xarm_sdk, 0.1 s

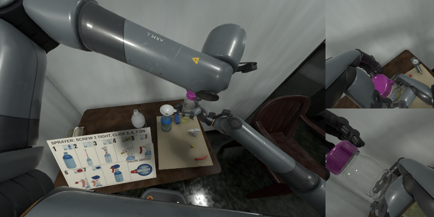R 472 -34 299, -17 98 -1, 98 17 -3, 11, tips 16 19 121, 24 53 126, 6 38 120, -12 44 120. L 467 -82 398, -2 -2 -100, -97 -22 2, 56, tips 17 -10 123, 27 -83 125, 6 -83 125, -13 -40 67. Base. Head 6 49. Camera 128 7 681, 66 7 -75, 10 -100 0
right.set_servo_cartesian([472.1, -33.8, 299.3, -100.6, -88.4, 20.6])
right.set_gripper_position(95)
right.move_thumb(15.5, 18.7, 121.3)
right.move_index(24.0, 53.5, 125.7)
right.move_middle(5.6, 38.5, 120.2)
right.move_ring(-12.3, 44.3, 119.7)
left.set_servo_cartesian([466.6, -82.3, 398.3, 178.6, -0.8, -77.1])
left.set_gripper_position(496)
left.move_thumb(16.7, -10.2, 123.3)
left.move_index(26.8, -82.6, 124.7)
left.move_middle(5.6, -82.8, 124.6)
left.move_ring(-13.1, -40.4, 66.8)
base.move(0.0, 0.0, 0.0)
head.move(5.7, 48.6)

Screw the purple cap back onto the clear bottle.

right.set_servo_cartesian([471.9, -33.6, 299.5, -104.6, -88.3, 24.6])
right.set_gripper_position(0)
right.move_thumb(19.5, 45.6, 116.9)
right.move_index(22.1, 29.2, 114.9)
right.move_ring(-12.2, 43.1, 119.2)
left.set_servo_cartesian([466.8, -80.3, 398.2, 179.6, -0.4, -77.2])
left.set_gripper_position(405)
left.move_thumb(16.6, -15.9, 123.3)
left.move_index(26.8, -77.9, 124.7)
left.move_middle(5.6, -78.1, 124.6)
left.move_ring(-13.1, -40.4, 66.9)
head.move(5.8, 48.6)
